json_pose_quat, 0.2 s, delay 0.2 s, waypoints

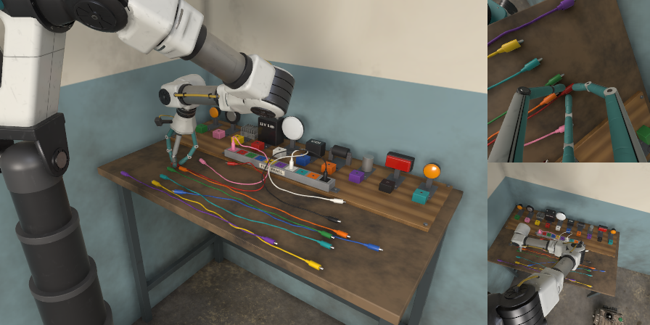R 526 -115 18, 16 29 -94, 99 -3 16, 17, tips 0 -15 199, 13 7 199, -13 7 200. Base. Camera -589 -516 608, 88 13 -46, 14 -99 -1
{"arm": {"position": [0.526, -0.115, 0.018], "rotation": [0.044, -0.698, -0.696, -0.161], "gripper": 0.017, "thumb": [0.000, -0.015, 0.199], "index": [0.013, 0.007, 0.199], "middle": [-0.013, 0.007, 0.200]}, "base": [0.000, 0.000, 0.000]}

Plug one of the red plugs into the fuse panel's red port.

{"arm": {"position": [0.529, -0.109, 0.012], "rotation": [0.044, -0.698, -0.696, -0.162], "gripper": 0.018, "index": [0.014, 0.008, 0.199], "middle": [-0.013, 0.008, 0.199]}, "base": [0.000, 0.001, 0.000]}
